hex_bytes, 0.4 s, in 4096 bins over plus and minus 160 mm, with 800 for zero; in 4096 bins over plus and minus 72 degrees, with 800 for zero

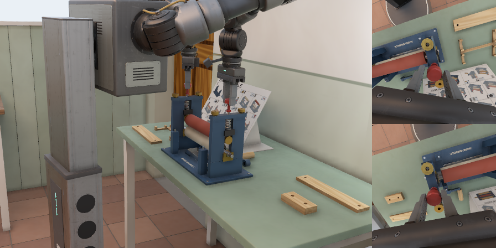R 159 295 1372, 0 100 1, -42 -1 91, 31. L 16 294 1657, 0 100 0, 5 0 100, 41. Base. Camera 582, 1 27 96, 100 -3 0

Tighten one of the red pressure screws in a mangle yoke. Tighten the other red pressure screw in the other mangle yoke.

7FF7FF8037FB7F8948D468078057FF801802951D4E800800800
